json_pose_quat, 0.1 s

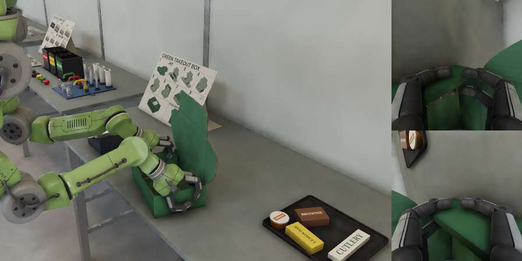R 528 -127 835, 65 -8 -75, -76 -7 -65, 10, tips 19 -14 129, 18 12 129, -18 26 129, -18 -12 129. L 522 108 857, 66 13 -74, 75 -11 65, 16, tips 19 17 131, 18 -15 131, -18 -9 127, -18 16 130. Base. Camera 152 -1023 1522, 36 83 -42, 92 -39 1
{"right": {"position": [0.528, -0.127, 0.835], "rotation": [0.212, -0.676, 0.647, -0.280], "gripper": 0.010, "thumb": [0.019, -0.014, 0.129], "index": [0.018, 0.012, 0.129], "middle": [-0.018, 0.026, 0.129], "ring": [-0.018, -0.012, 0.129]}, "left": {"position": [0.522, 0.108, 0.857], "rotation": [0.193, 0.679, 0.638, 0.307], "gripper": 0.016, "thumb": [0.019, 0.017, 0.131], "index": [0.018, -0.015, 0.131], "middle": [-0.018, -0.009, 0.127], "ring": [-0.018, 0.016, 0.130]}, "base": [0.000, 0.000, 0.000]}

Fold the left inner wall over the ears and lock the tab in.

{"right": {"position": [0.528, -0.129, 0.827], "rotation": [0.219, -0.676, 0.642, -0.287], "gripper": 0.015, "thumb": [0.019, -0.016, 0.130], "index": [0.018, 0.016, 0.131], "middle": [-0.018, 0.018, 0.130], "ring": [-0.018, -0.016, 0.131]}, "left": {"position": [0.522, 0.120, 0.845], "rotation": [0.128, 0.691, 0.608, 0.369], "thumb": [0.018, 0.017, 0.131], "index": [0.018, -0.016, 0.131], "middle": [-0.018, -0.023, 0.134], "ring": [-0.018, 0.016, 0.131]}, "base": [0.000, 0.000, 0.001]}
